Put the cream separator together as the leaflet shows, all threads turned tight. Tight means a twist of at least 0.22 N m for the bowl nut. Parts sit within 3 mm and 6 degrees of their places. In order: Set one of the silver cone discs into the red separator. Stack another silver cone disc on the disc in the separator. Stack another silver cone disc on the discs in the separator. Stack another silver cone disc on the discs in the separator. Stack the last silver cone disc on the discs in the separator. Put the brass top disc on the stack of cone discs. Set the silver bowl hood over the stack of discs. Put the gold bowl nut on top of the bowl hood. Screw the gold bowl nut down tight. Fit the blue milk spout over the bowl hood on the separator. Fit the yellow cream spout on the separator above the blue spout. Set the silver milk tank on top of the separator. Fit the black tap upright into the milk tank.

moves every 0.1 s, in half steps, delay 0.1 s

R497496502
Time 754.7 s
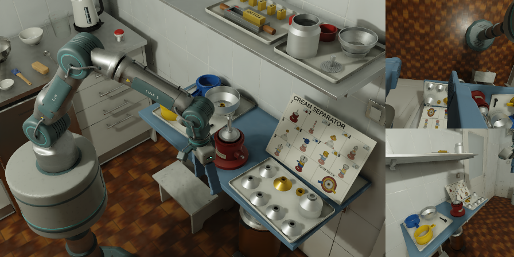C542 R494763483499600500453500588090e411670518

B504497500
B514489500
R500500500 B526479500
B532474499
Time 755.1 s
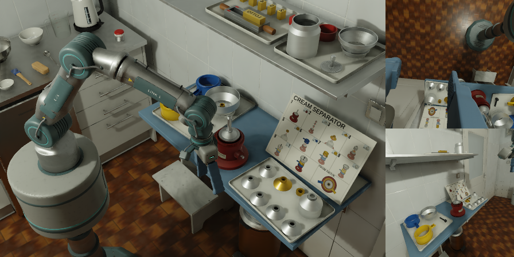C542 R498762483500600500453500588090e414670517

B530476499
B521484500
hold
hold
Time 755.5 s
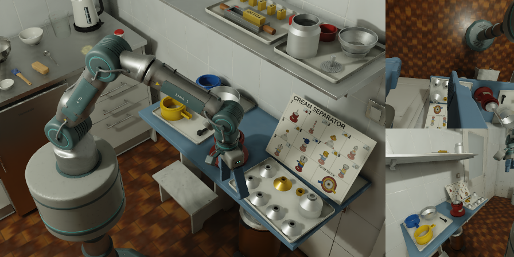C542 R514763479499600500453499589090e429670514

hold
hold
hold
hold
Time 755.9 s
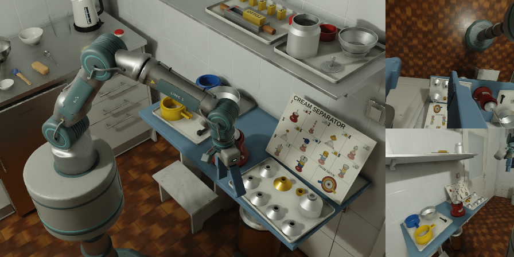C542 R512763480499600500454500589090e429670514

hold
R494494501
hold
hold
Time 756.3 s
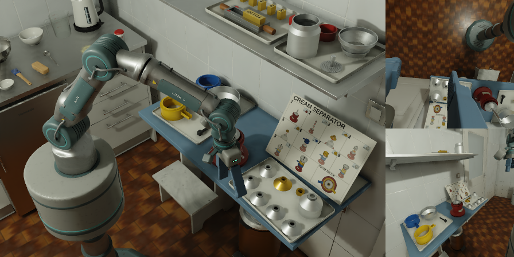C542 R513762480499600500453500589090e429670514

R504512514498504497500
R510528529497510490493
R520548546494516482500
R526564556496520477488
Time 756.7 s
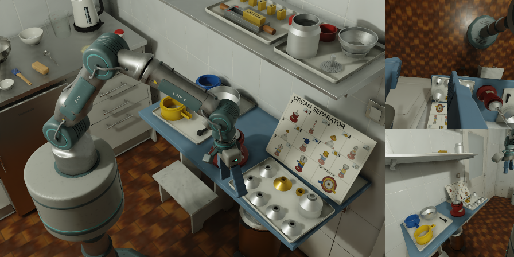C542 R515767484504600498458504591090e429669516

R530572563496522474500
R531574565498524473495
R531574568503522473500
R531572565504522472494
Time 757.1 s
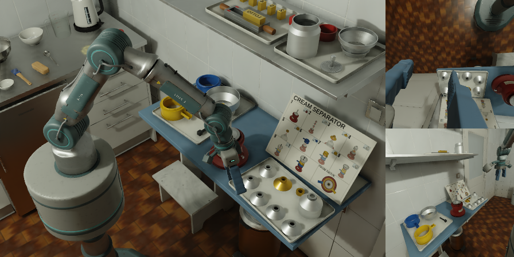C542 R523784497521597493476512596073e431669521

R531572565506520471500
R530574566508516470495
R531572568504504472500
R532572567501494474495
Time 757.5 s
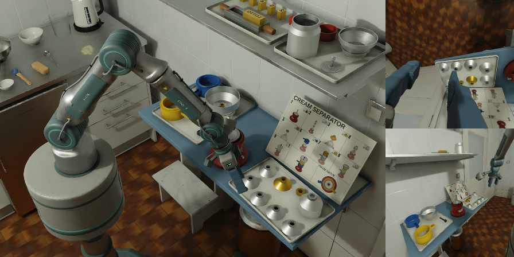C542 R530801512540591493491511599062e437673526

R532572567501490474500
R531574568500490472495
R530572571503496473500
R530572571510504473495
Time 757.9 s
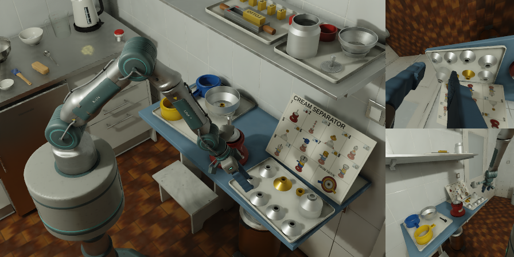C542 R538817526557582496488513598052e449682531

R531572568519510473500
R530574563523514472500
R529576550526516473500
R523574535525516476500
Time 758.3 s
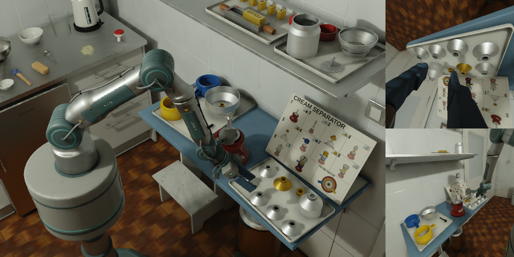C542 R546834540571570501498501600047e462698538

R516556519520512483500
R507534508513508490497
R503514501506504494500
hold
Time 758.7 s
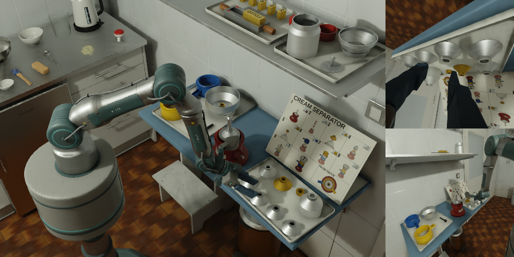C542 R549845544578562503506488599047e470714540

hold
hold
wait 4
R494494501
hold
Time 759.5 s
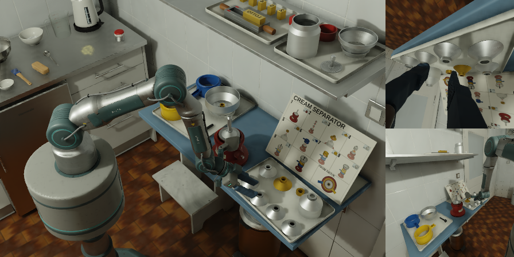C542 R549845543579562503506488599044e470715540

hold
hold
R506506503
R516516504
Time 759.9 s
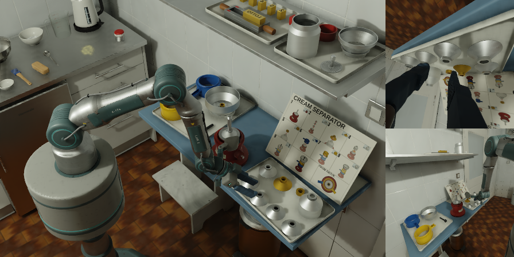C542 R549845544579562503506488599044e470714540

R525524504499500498500
R528526504
R522526501
R513520499
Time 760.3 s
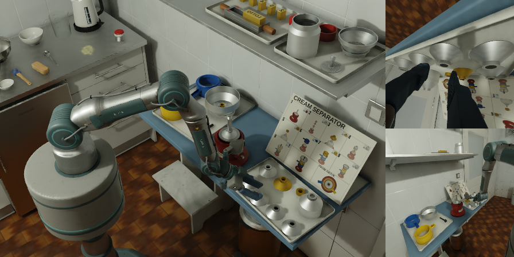C542 R555851544579561503506488599044e473721541

R505514497
R502508499
R500504500
hold
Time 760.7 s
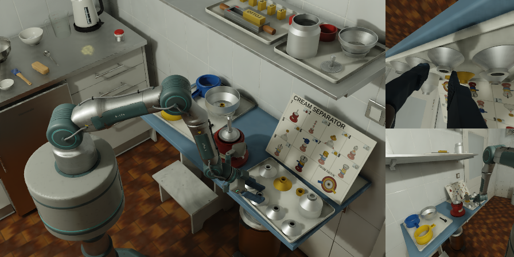C542 R557855544579561503506488599044e474725541

hold
R497496499500500500477
hold
hold
hold
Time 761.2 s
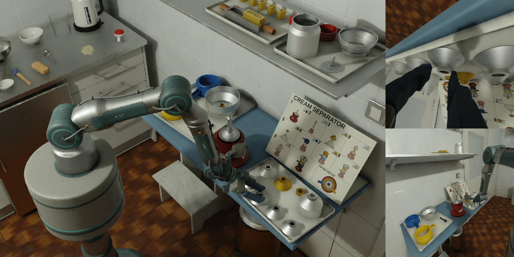C542 R557855544579561503506488599030e474726540

hold
hold
R497476502
R494452506500498500504
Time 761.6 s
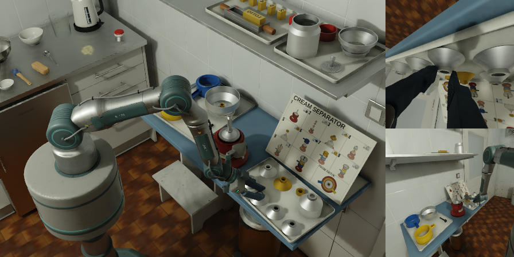C542 R557854544579561503506488599028e474726540

R485426518500496500500
R474410531501494497500
R463410547501492497500
R453418558500490500500
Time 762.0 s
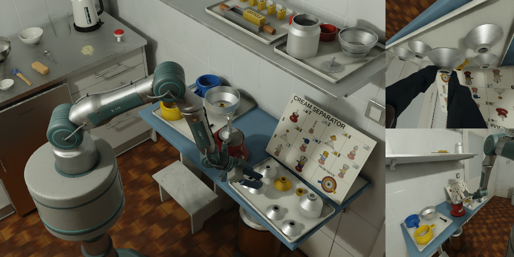C542 R553838549579561506502488599028e469713542

R450424564500490500500
R450426564500488500500
R451426566500488500500
R453424567500488500500
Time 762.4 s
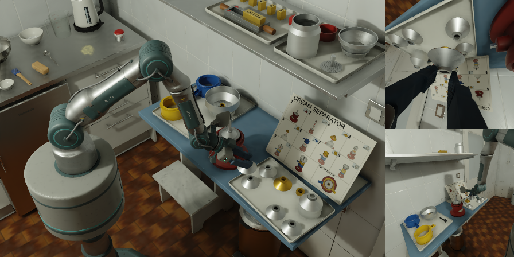C542 R543822562578561512494488599028e460696548

R457422569500486500500
R463422571500486500500
R474422574502486499500
R486424578502486499500
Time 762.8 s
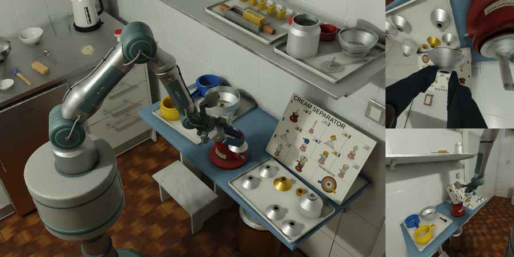C542 R534806578577561519485488598028e447682554

R491436587500484500500
R489450595500482500500
R479472594502482499500
R471490584502484499500
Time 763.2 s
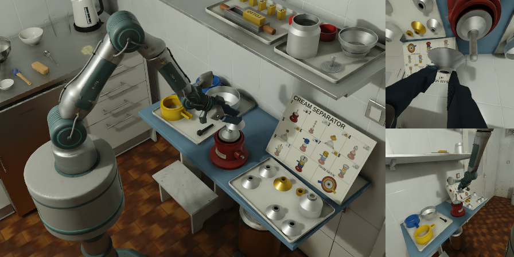C542 R532794597574561528473488596028e437675559

R474500562502488499500
R481502539500492500500
R490500518
hold
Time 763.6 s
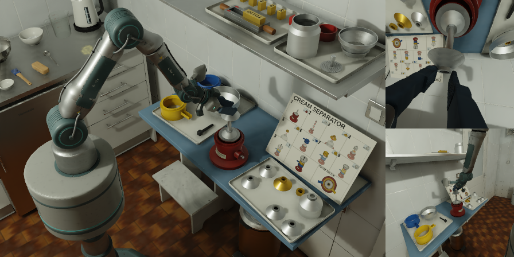C542 R527794609572561534466488593028e435675564

hold
hold
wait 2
R498496497
hold
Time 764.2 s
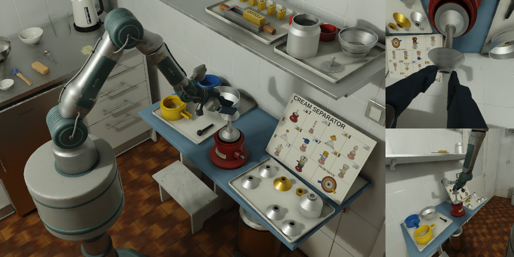C542 R527794609572561534466488593028e435675565

hold
hold
R495512499502500499500
R492526498
R494532497
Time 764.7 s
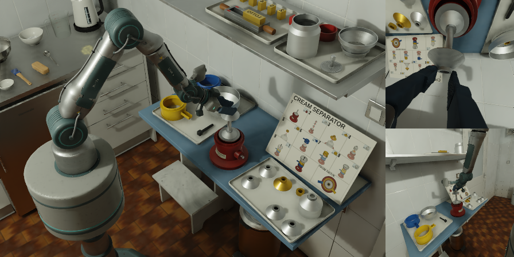C542 R527795609572560534466487593028e435676565

R496532498
R497536499
R497542499
R497548499
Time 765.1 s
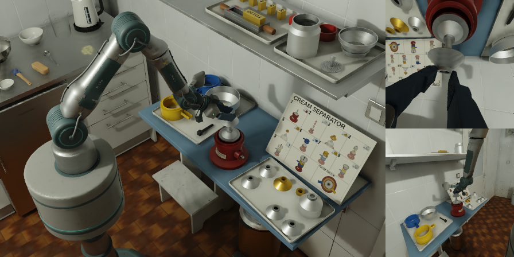C542 R527803609572560535466487593028e440681567

R496550498
R496550498
R496546498
R497534499
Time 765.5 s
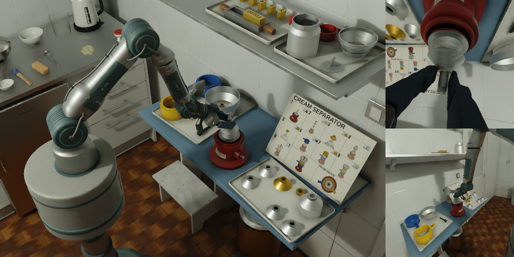C542 R527815609572560535466487593028e447689570

R497520499
R497506499
hold
hold
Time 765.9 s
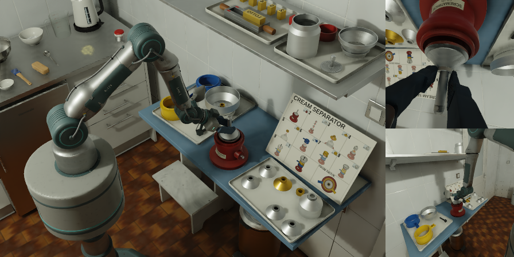C542 R527820609572560535466487593028e450693572

R497498499500500500517
hold
hold
hold
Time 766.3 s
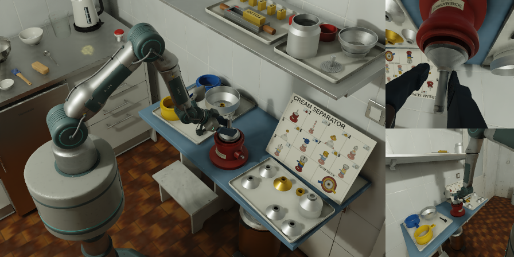C542 R527820609572560535466487593045e450693572

R491492496
R474480492
R459472478
R449472453500504500500
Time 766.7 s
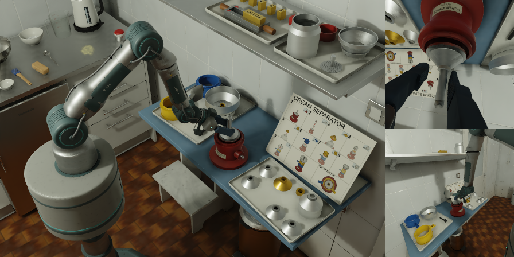C542 R523818608572560535466487593045e448691571

R470486429500510500500
R515506415500514500500
R548520412500518500500
R558524410499520498500
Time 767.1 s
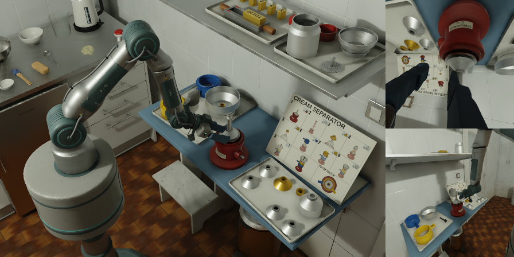C542 R521817592574560529473487595045e448687565

R554524410499520498500
R551520410500518500500
R551520410498518501500
R554522410497518499500
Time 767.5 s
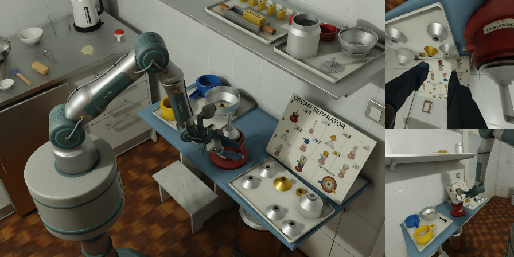C542 R534823572578560518487487598045e456693556

R553524413499518498500
R553522413500518500500
R553520413500518500500
R552520414499516498500
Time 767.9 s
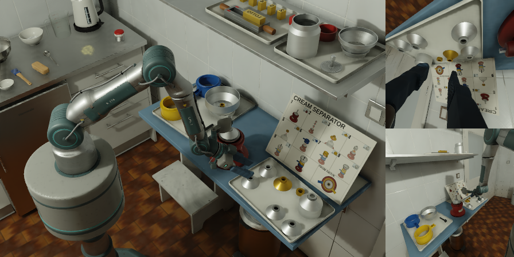C542 R546828553579560508500487599045e462700546

R552524414497514499500
R552524414498514501500
R548532423500514500500
R542546441499512498500
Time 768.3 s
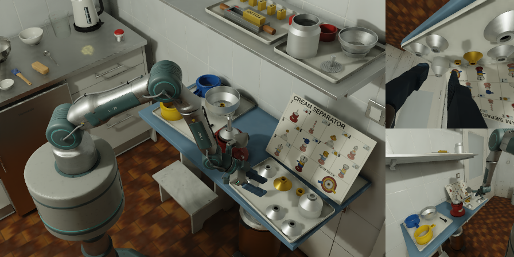C542 R558834534580561499511488599045e467708536

R530548464
R514538485500502500500
R503522498
hold
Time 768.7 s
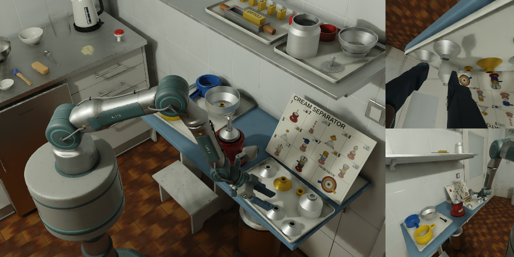C542 R564844526579561496515488598045e472719531

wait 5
R497496502
hold
hold
hold
R510510501
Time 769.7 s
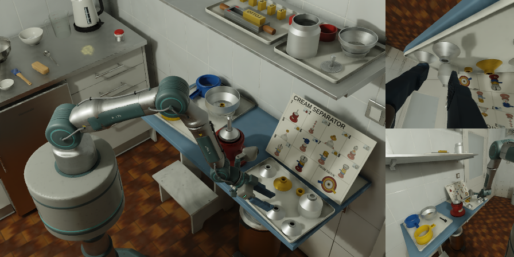C542 R564845527580560496515488598045e472720531

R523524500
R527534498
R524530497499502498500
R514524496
